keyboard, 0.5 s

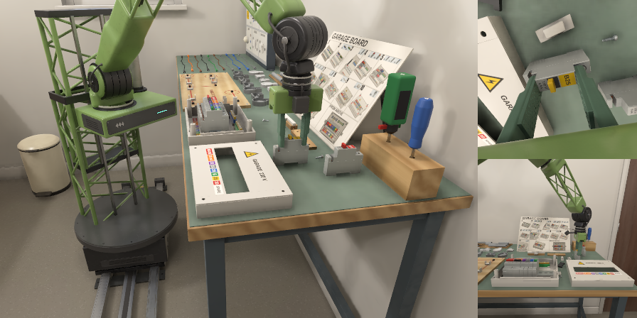R 127 323 726, 0 100 0, 98 0 18, 44. Base. Camera 377, 0 45 90, 100 0 0

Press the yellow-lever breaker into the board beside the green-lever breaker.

> a28 r77 w26 x8
